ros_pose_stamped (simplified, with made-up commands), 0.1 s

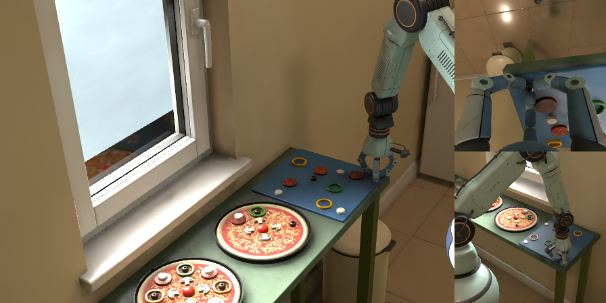R 338 -250 13, 0 -1 -100, 72 69 0, 13, tips 0 -16 132, 12 6 132, -12 7 132. Base. Camera -81 1436 1097, 42 -76 -50, -89 -46 -5
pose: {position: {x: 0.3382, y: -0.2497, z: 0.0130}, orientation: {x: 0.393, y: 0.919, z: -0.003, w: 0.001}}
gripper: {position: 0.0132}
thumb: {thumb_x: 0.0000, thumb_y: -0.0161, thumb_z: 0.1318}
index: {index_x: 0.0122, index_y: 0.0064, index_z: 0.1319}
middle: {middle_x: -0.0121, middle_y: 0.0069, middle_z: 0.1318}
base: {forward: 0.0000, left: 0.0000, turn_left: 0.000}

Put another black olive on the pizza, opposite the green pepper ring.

pose: {position: {x: 0.3399, y: -0.2446, z: 0.0280}, orientation: {x: 0.394, y: 0.919, z: -0.003, w: 0.001}}
gripper: {position: 0.0000}
thumb: {thumb_x: 0.0000, thumb_y: -0.0141, thumb_z: 0.1306}
index: {index_x: 0.0083, index_y: 0.0047, index_z: 0.1302}
middle: {middle_x: -0.0079, middle_y: 0.0052, middle_z: 0.1293}
base: {forward: 0.0000, left: -0.0002, turn_left: 0.000}
